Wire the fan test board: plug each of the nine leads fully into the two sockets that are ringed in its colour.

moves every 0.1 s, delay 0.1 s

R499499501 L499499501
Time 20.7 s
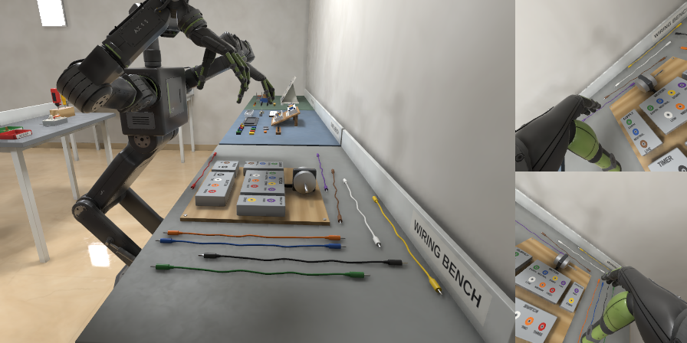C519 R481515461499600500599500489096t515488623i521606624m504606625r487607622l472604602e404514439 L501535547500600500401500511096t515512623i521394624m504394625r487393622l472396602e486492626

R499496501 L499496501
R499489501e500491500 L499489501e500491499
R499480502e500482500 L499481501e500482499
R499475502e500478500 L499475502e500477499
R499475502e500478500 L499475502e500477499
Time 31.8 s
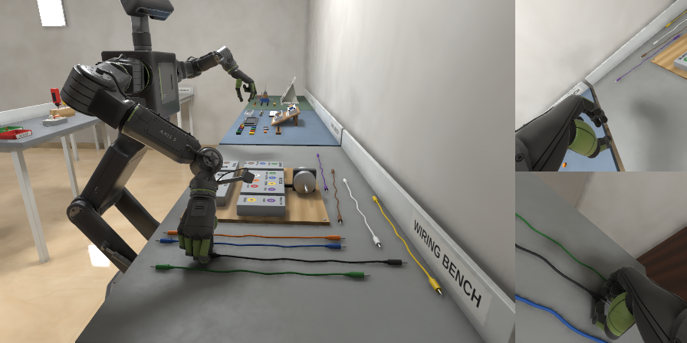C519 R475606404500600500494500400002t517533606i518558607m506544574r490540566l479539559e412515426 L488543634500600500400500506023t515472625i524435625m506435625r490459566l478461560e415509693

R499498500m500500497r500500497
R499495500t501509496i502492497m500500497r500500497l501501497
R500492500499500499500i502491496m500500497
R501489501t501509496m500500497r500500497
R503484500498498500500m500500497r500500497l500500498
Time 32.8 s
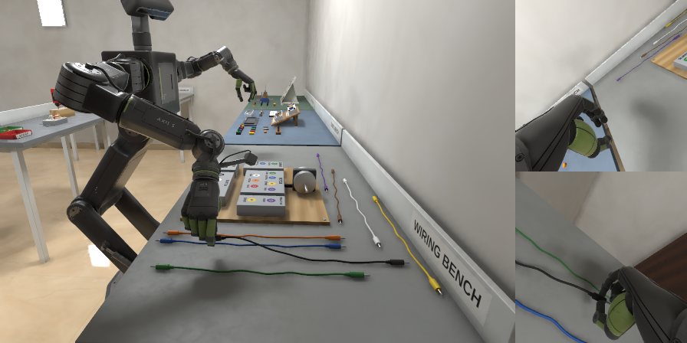C519 R479593403502600494499494400000t517535606i520556607m506544564r491541557l479540552e408513426 L488543634500600500400500506023t515472625i524435625m506435625r490459566l478461560e415509693

R524460495491492498500
R528459494491491497500
R531458494490491497500r500501499l500501500
R532459493489491497500
R533459492489490497500e513492502 Le500501500
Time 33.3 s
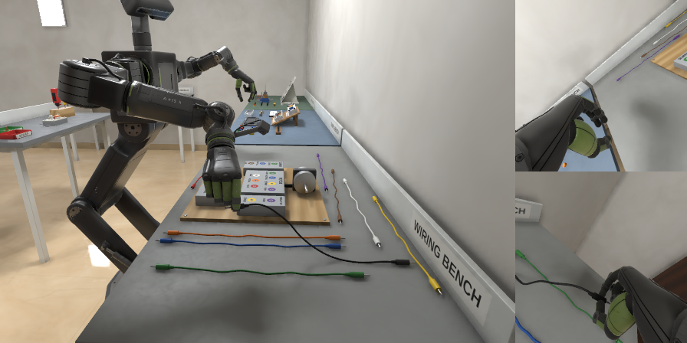C519 R493572399508597478514477404000t518535606i520556607m506545563r490542556l478541551e411511426 L488543634500600500400500506023t515472625i524435625m506435625r490459566l478461560e415509693

R533460492489490497500e514490503
R533459492489490496500
R533460493490490496500
R532459493490490497500
R531458492489491497500
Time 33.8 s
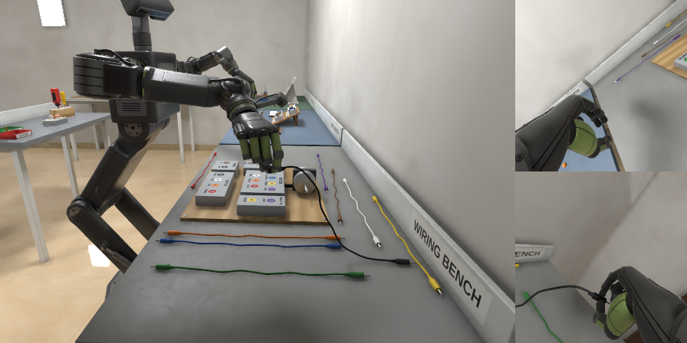C519 R512550394520591462530458414000t518535606i520556607m506545563r490543556l478542551e418507427 L488543634500600500400500506023t515472625i524435625m506435625r490459566l478461560e415510693

R528456493489491496500
R525455494491491496500
R520455495492493497500e508489504
R517453496493494498500e510485505 L499499501
R513452497494495498500
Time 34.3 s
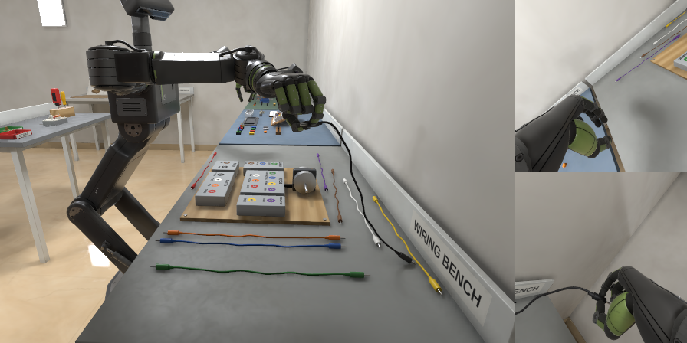C519 R528527389531581451540442429000t518535606i520556607m506545563r490543556l478542551e425503430 L489543634500600500400500506023t515472625i524435625m506435625r490459566l478461560e415510693

R509451498495496498500
R505450499497497499500
R503449500498497499500
R501450501
R499452503e507481508
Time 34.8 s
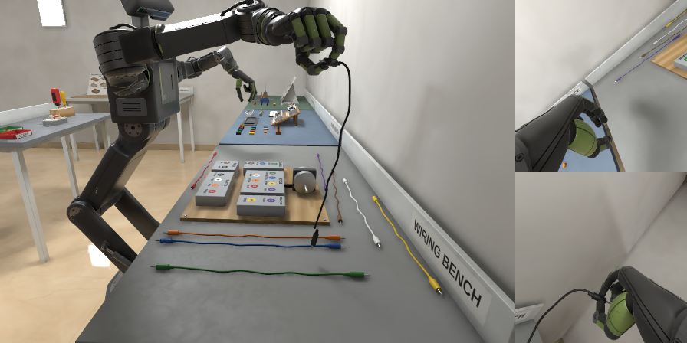C519 R534500388536577448544436437000t518535606i520556607m506545563r490543556l478542551e429496432 L489543634500600500400500506023t515472625i524435625m506435625r490459566l478461560e415510693

R498456508500499500500e505480508
R497460513500497500500
R495466519500496501500
R495471524500495501500
R494477530500494502500
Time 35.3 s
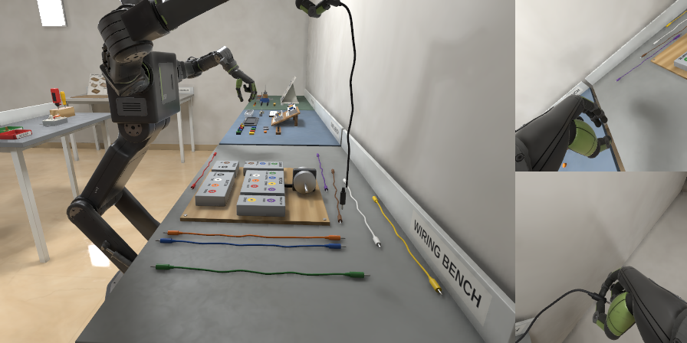C519 R533478393538577449547436439000t518535606i520556607m506545563r490543556l478542551e432487436 L489543634500600500400500506023t515472625i524435625m506435625r490459566l478461560e415509693

R494482536501492502500
R493488542501490503500e492494499
R492493547501490503500e492495499
R491496551501489503500e493498498
R491497553502488504500e496497499
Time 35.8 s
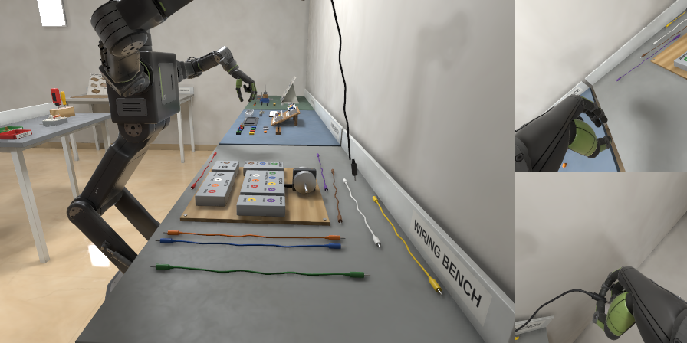C519 R531470414542579456559439446000t518535606i520556607m506545563r490543556l478542551e429483436 L489543634500600500400500506023t515472625i524435625m506435625r490459566l478461560e415510693

R491498553502488504500e498495501
R492499553501488504500e499494502
R492499553501488504500t503510495
R492498553502488504500
R492499553502488504500
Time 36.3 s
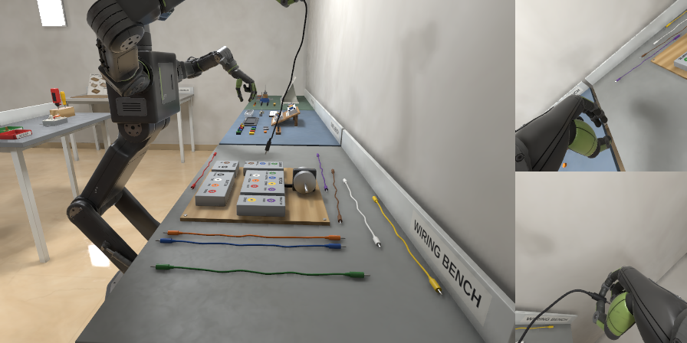C519 R527469440545583466572444459000t518535606i520556607m506545563r490543556l478542551e428481436 L489543634500600500400500506023t515472625i524435625m506435625r490459566l478461560e415509693

R492499553501489504500e506490508
R492499552501489503500e506488509
R491498552502488503500e507488510
R491498553502488504500
R492499553501488504500
